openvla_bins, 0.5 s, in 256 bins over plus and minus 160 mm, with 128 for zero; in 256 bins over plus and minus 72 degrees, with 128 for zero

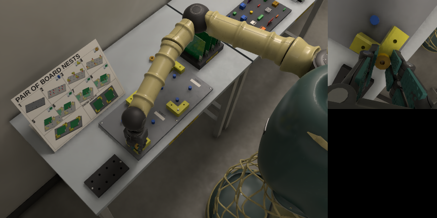R -108 151 1378, 0 50 86, 89 39 -22, 24. Base. Camera 1317, 0 -50 -86

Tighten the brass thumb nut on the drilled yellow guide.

128 129 128 128 128 128 105 128 128 128
